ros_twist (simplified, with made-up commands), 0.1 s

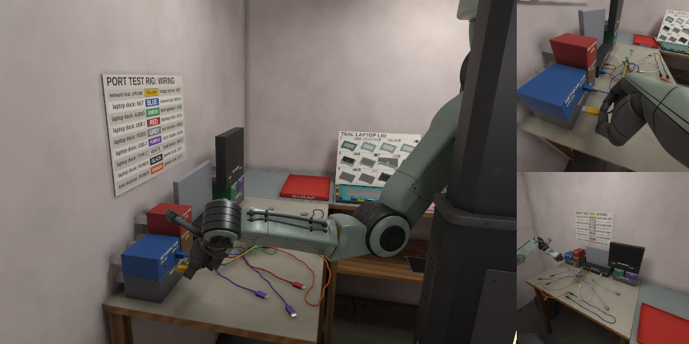R -72 641 83, -3 47 -88, 100 -2 -5, 0, tips 22 46 129, 25 65 131, 8 53 81, -14 50 72. Base. Camera -743 310 545, 94 23 -27, 24 -97 1

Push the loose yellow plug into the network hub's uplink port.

twist: {linear: {x: 0.002, y: 0.040, z: -0.007}, angular: {x: 0.00, y: 0.00, z: -0.12}}
gripper: {position: 0.000}
thumb: {thumb_x: 0.000, thumb_y: 0.000, thumb_z: 0.000}
index: {index_x: 0.000, index_y: 0.000, index_z: 0.000}
middle: {middle_x: 0.000, middle_y: 0.000, middle_z: 0.000}
ring: {ring_x: 0.000, ring_y: 0.000, ring_z: 0.000}
cmd_vel: {linear: {x: 0.000, y: 0.000}, angular: {z: 0.00}}
